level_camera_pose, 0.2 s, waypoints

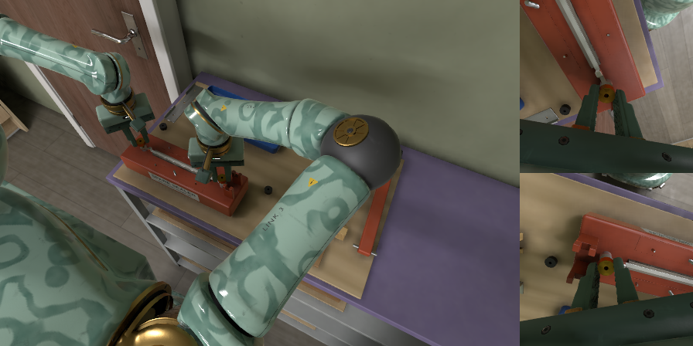R -82 630 385, 0 100 -1, -100 0 -5, 20. L -296 631 492, 1 100 0, -90 0 -43, 20. Base. Camera 739, 1 85 53, 100 -1 0
R479658346500600499400500495020 L426658373501600500410500457020 B500500500

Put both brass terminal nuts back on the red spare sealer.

R479658346500600500400500495000 L426658373501600500410500457000
